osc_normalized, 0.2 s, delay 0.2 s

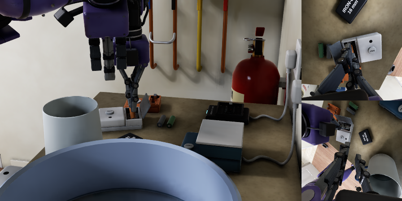R 575 38 202, -21 35 -91, 46 -79 -41, 22. L 552 181 65, 0 0 -100, -86 -51 0, 0. Camera 983 -664 458, -38 84 -38, 92 40 -2

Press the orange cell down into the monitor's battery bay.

[0.000, 0.000, 0.000, 0.000, 0.000, 0.000, 0.66, -0.003, 0.001, -0.046, 0.000, 0.000, 0.000, 0.99]
